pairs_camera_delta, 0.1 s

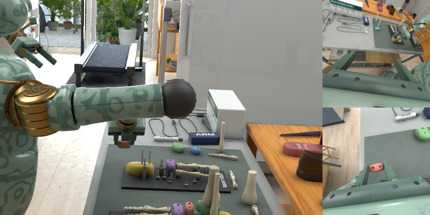R -119 107 1533, -13 54 83, 99 1 15, 41. L -413 -161 1716, 76 65 -3, -19 18 -97, 110. Base. Camera 635, 6 -96 -28

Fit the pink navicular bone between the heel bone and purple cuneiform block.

R: position x=+20 y=-13 z=+2 rotation rx=-0.6 ry=+9.1 rz=+2.7 grip=-10 | L: position x=+0 y=+0 z=+0 | base forward=+0 left=+0 turn_left=+0.0
